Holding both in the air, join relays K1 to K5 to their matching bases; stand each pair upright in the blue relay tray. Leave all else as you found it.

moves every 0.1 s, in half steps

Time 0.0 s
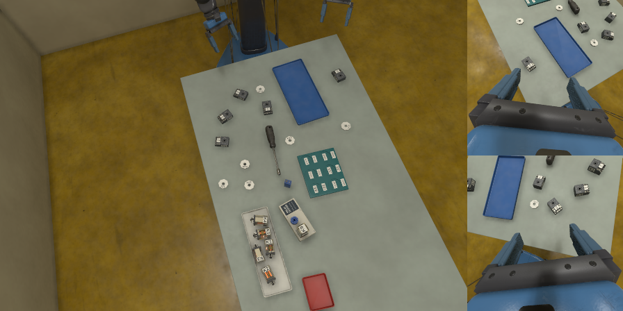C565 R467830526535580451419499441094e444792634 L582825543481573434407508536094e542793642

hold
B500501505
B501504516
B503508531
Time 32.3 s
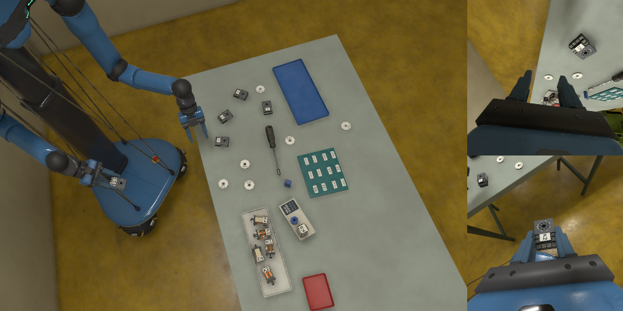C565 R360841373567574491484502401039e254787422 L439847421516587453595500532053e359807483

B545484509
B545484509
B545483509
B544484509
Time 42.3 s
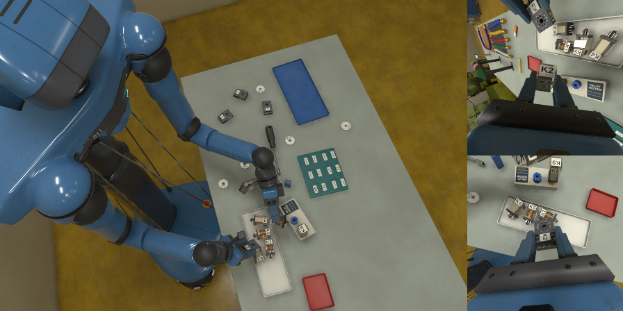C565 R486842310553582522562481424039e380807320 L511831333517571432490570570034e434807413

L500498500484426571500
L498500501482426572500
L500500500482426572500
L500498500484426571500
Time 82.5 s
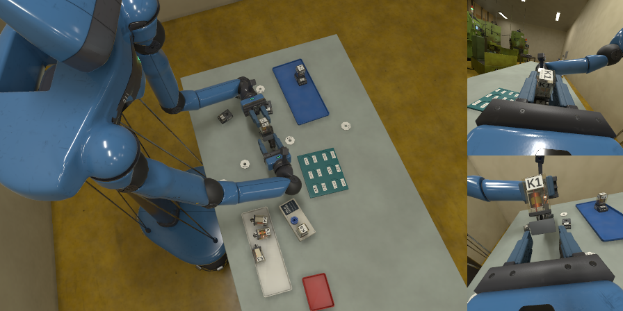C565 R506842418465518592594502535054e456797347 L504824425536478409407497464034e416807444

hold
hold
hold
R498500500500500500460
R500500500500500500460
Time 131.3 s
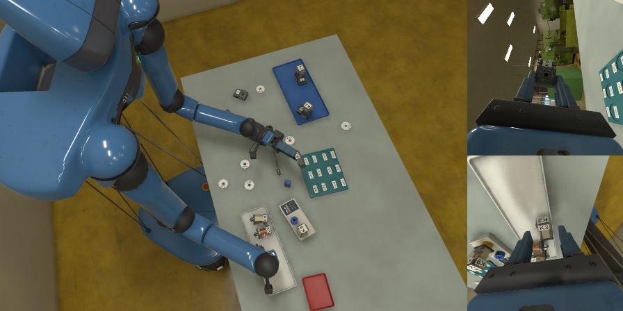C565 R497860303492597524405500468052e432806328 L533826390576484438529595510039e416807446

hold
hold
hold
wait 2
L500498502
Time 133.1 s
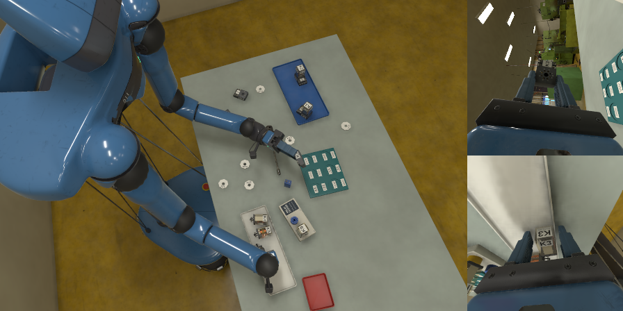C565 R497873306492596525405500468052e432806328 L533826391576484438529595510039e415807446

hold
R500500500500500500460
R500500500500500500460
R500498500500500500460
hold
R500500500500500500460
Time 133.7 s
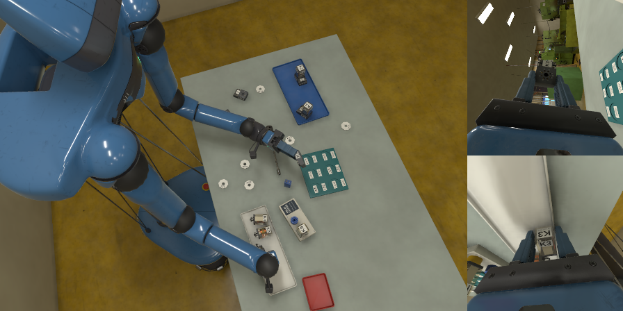C565 R497873305492596525405500468037e432806328 L533826391576484438529595510039e415807446

R500500500500500500462
hold
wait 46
R498500500498500500516
hold
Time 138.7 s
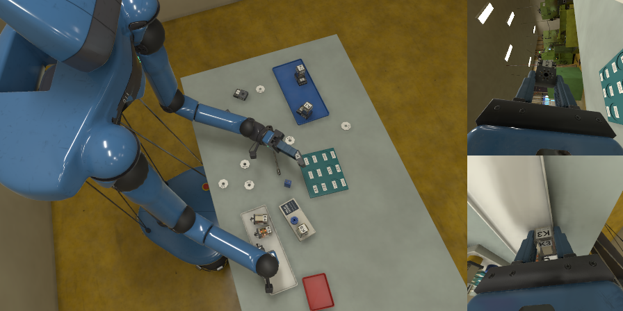C565 R497873305492596525405500468036e432806328 L533826391576484438529595510039e415807446

hold
hold
R500500500
hold
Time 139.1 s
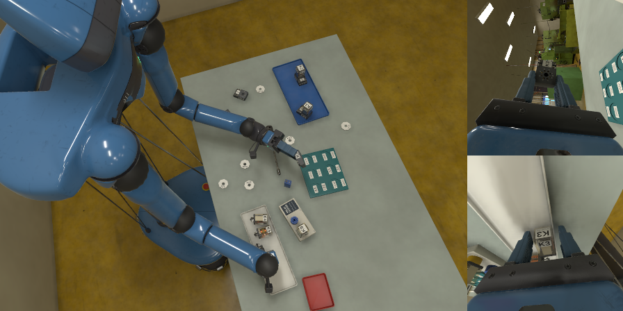C565 R496873305492597525405500468052e431806329 L533826391576484438529595510039e415807446

hold
R500500500
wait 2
R500492498 L498512510
R500482498 L499524520498498502500
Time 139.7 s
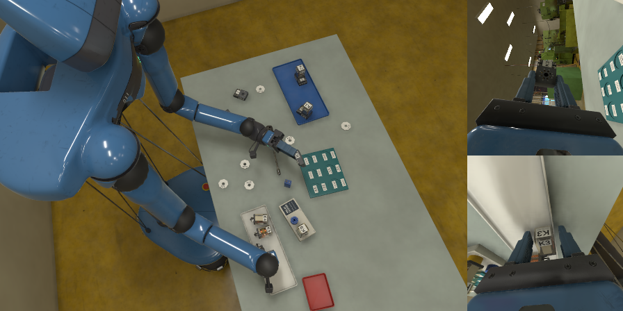C565 R497872305492597524405500468052e432806329 L533828392577484438528595510039e416807446

R502462496 L499528522
R502446492 L499526520498500502500
R502440490 L498516512
R502446492
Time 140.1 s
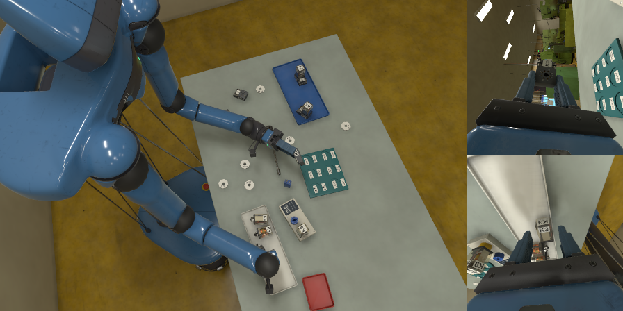C565 R497862304492597524405500468052e432806328 L532833396577484438527596509039e416807445

R502476498
R500506502
R500512502
hold
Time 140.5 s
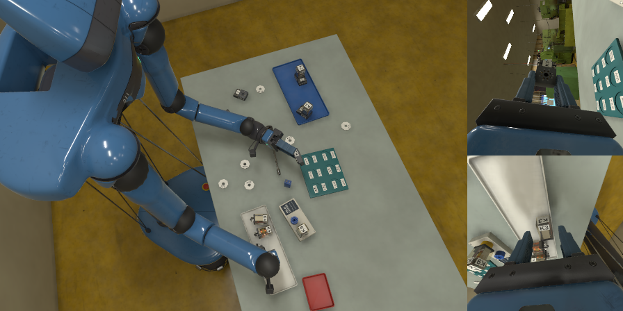C565 R497860304492597524405500468052e432805328 L532833395577484438527596509039e416807445

hold
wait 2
R500510502500498500500
R500524504
R500538506
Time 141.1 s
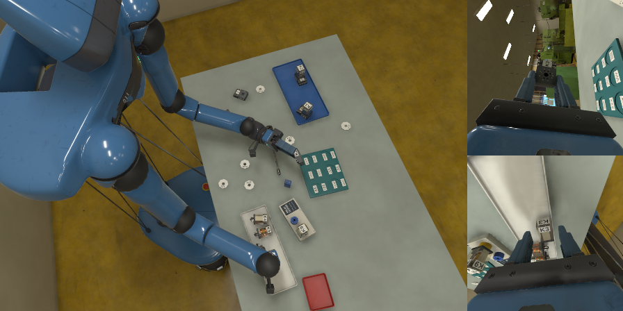C565 R497863304491597524406500467052e432805328 L532833395577484438527596509039e416807445

R500544508
R498540506
R498532504
R498522504
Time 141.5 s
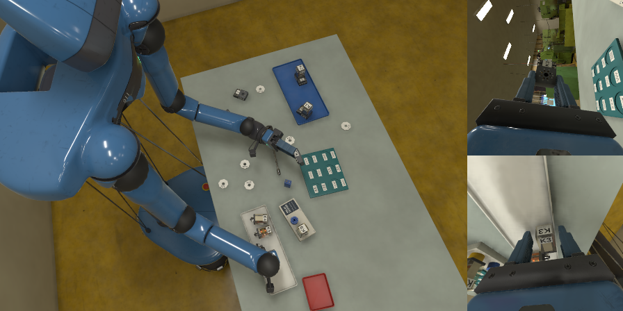C565 R497871305491597524406500467052e432805328 L532833395577484438527596509039e416807445

R500510502
R500504500
hold
hold
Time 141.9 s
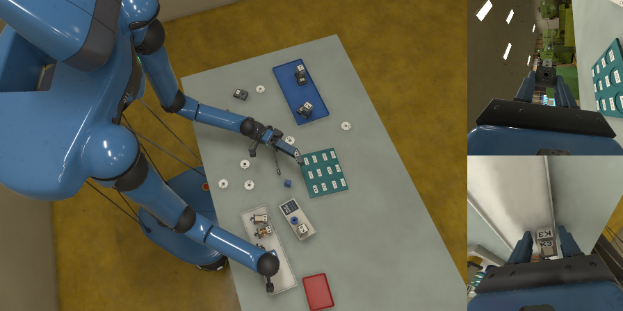C565 R497873306491597524406500467052e432805328 L532833395577484438527596509039e416807445

R500498500500500500460
R500498500500500500460
R500500500500500500460
hold
R498500500500500500460
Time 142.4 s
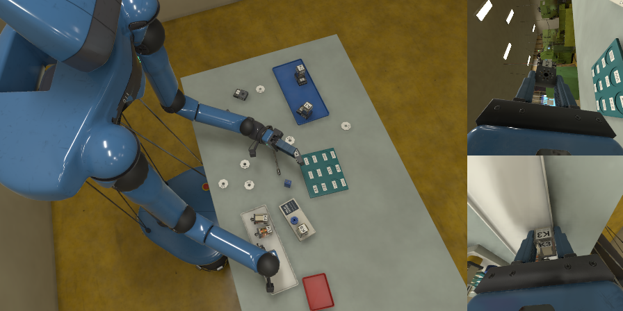C565 R497873306492597524406500467037e432805328 L532833395577484438527596509039e416807445

R498500500500500500463
hold
R500500500
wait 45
R500500500500500500516
hold
hold
hold
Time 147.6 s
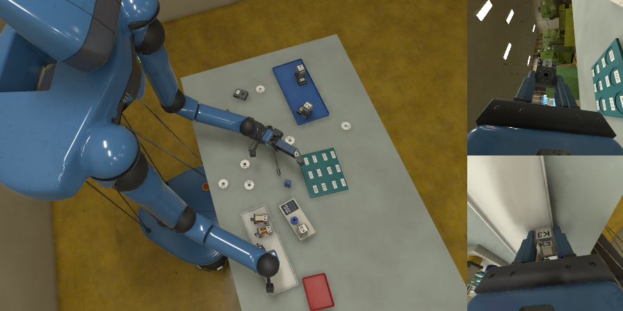C565 R497873306492597525406500467042e432805328 L532833395577484438527596509039e416807445

hold
hold
hold
hold
R500492498 L496492510500496498500
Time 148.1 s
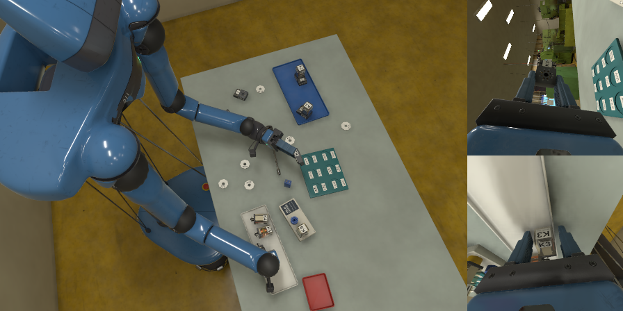C565 R497873306491597525406500467052e432805328 L532832396577484439527596509039e416807445

R500482498 L495482522502494496500
R500462496 L491470536504492492500
R502444492 L490462546504490490500
R502438492 L489468542502490492500
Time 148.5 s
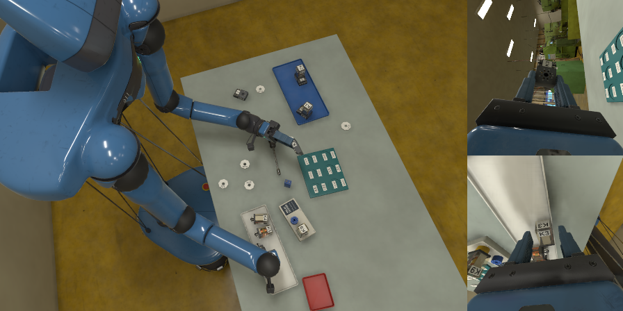C565 R498863304492597524406500467052e432805328 L530826404580481443531594514039e410807446

R502446494 L493476528500494494500
R502476496 L496488512500496496500
R500506500
R500512502
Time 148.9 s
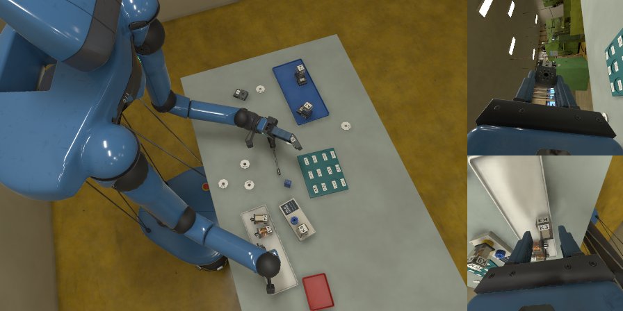C565 R498859304492597525406500467052e433805328 L530824407581480445533593515039e408807446

hold
R500500500
hold
hold
R500510504
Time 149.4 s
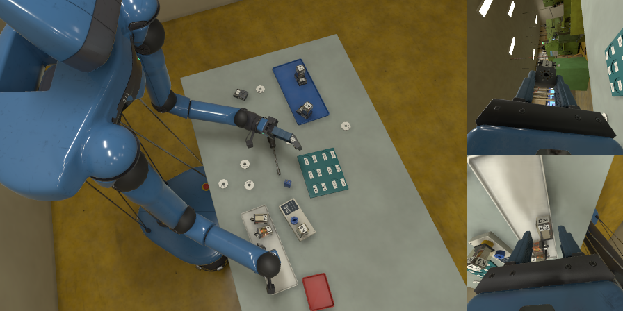C565 R498860304491597525406500467052e433805328 L530824407581480445533593515039e408807446

R500524506500498500500
R500538506
R500544506
R498540506
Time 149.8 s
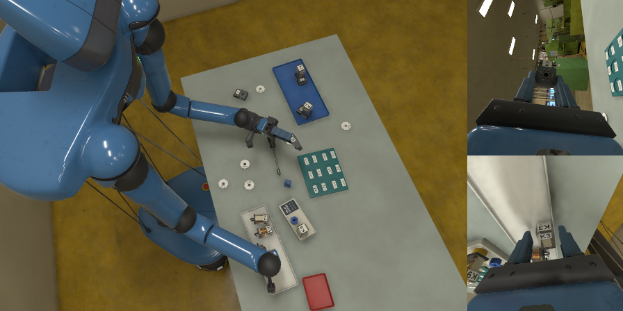C565 R498869305491596525406500466052e433805328 L530824407581480445533593515039e408807446

R498532504
R498520502
R498510502
hold
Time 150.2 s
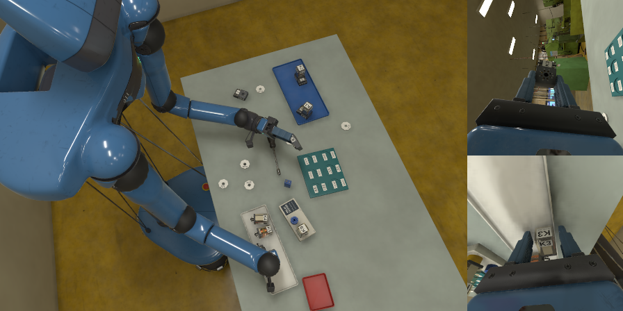C565 R497873306491597525406500466052e432805328 L530824407581480445533593515039e408807446

R500500500
R500500500500500500460
R500500500500500500460
R500500500500500500460
R500498500500500500460
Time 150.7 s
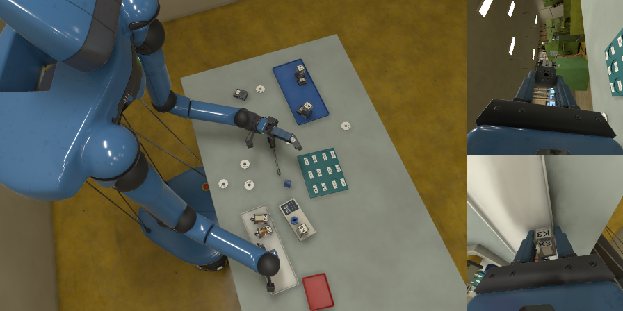C565 R497873306491597525406500466037e432805328 L530824407581480445533593515039e408807446

R500500500500500500463
R500500500
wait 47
R500500500500500500516
hold
hold
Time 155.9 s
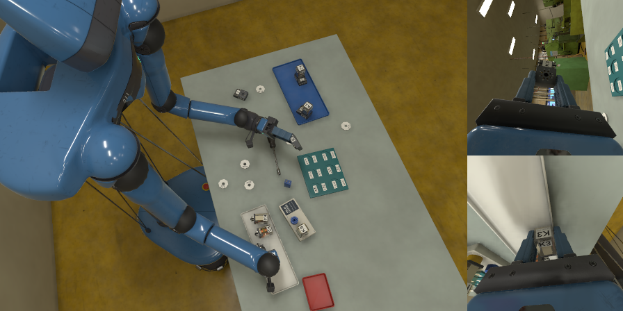C565 R497873306491596525406500466036e432805328 L530824407581480445533593515039e408807446

hold
hold
hold
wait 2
R500492500 L502500494498504500500
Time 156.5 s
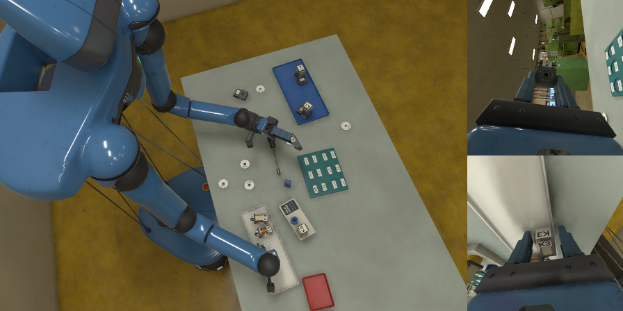C565 R498873306491596525406500466052e432805328 L530824407581480445533593515039e408807446

R500482498 L505500484494506502500
R502462494 L509500474488510506500
R504444492 L511500466484512507500
R504440492 L509502470488510506500
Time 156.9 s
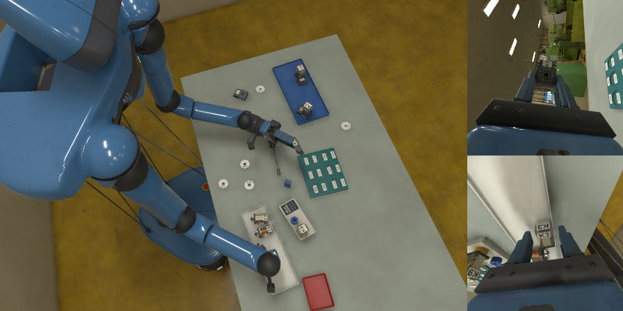C565 R498865305492597525406500466052e432805328 L531824401578478442531595504039e412807446

R502448492 L505500480492508504500
R500476496 L502500490
R498506502
hold
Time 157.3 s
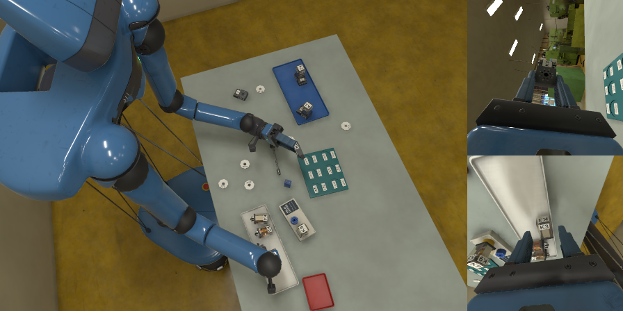C565 R498859304491597525406500466052e433805328 L532824398576477440529596500039e415807446

hold
R500500500
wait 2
R500512502
R502524504498498500500
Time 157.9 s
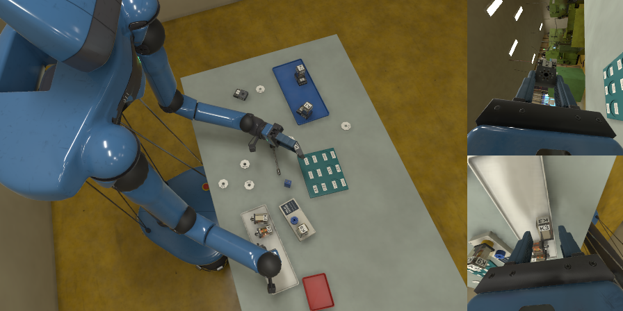C565 R498861304491596525406500466052e433805328 L532824398576477440529596500039e414807446

R500536506
R498544508
R498542506
R498532504500500500500
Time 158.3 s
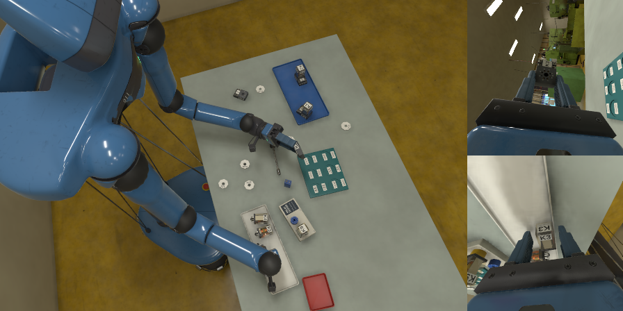C565 R498869306491597524406500465052e433805328 L532824398576477440529596500039e414807446

R498520502
R500510502
hold
R500500500
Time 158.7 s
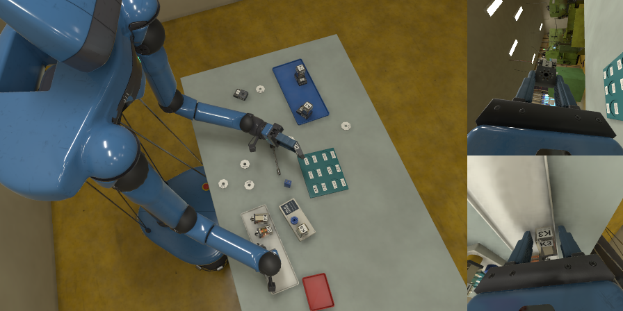C565 R498873306491597524406500465052e433805328 L532824398576477440529596500039e414807446

R500500500500500500460
R498500500500500500460
R500498500500500500460
hold
R500500500500500500462
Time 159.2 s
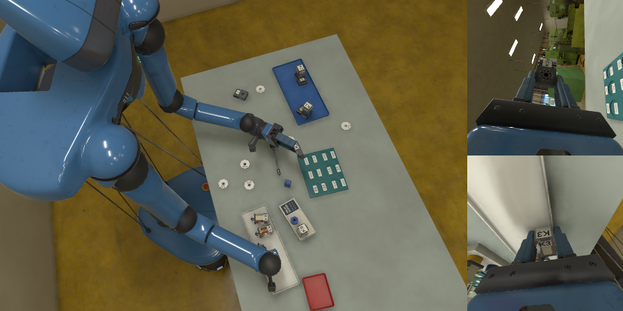C565 R498873306491597524406500465037e433805328 L532824398576477440529596500039e414807446

hold
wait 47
R500500500500500500516
hold
hold
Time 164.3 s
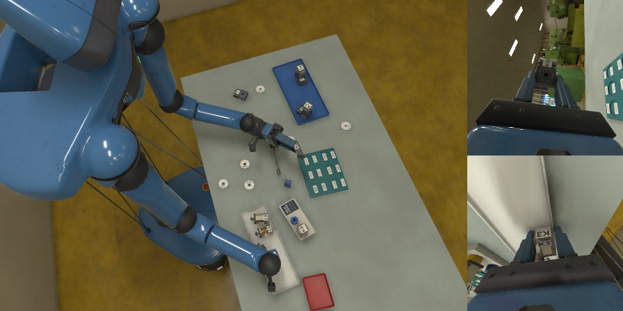C565 R498873306491597524406500465039e433805328 L532824398576477440529596500039e414807446

hold
hold
hold
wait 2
R500492498 L506498488502502502500
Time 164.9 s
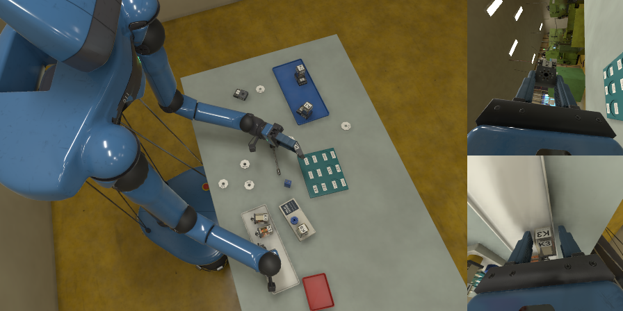C565 R498873306491597524406500465052e433805328 L532825398576477439529596500039e414807446

R500482498 L509498476506502502500
R502464494 L511496472508502502500
R502446492 L509498476508504502500
R504438492 L506498486
